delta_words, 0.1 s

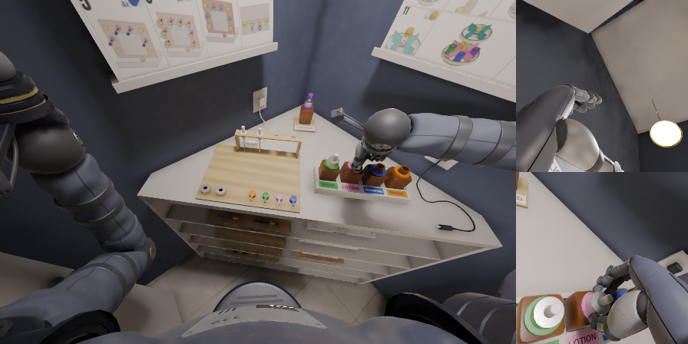R 304 405 359, 0 100 1, 70 -1 72, 25, tips 14 27 124, 24 67 126, 6 67 125, -10 40 59, -21 39 54. L -232 -43 208, 62 -70 35, 67 71 23, 96, tips 15 12 123, 21 -106 124, 4 -106 125, -13 -107 122, -28 -104 102. Camera 1392, 0 78 62, 100 0 0

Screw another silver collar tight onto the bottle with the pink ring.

R right 1 up 1 near 1 cw 1 close 15t504518495i498490497m500492497r500501498l500500498 L right 2 up 1 near 1 tipaway 0
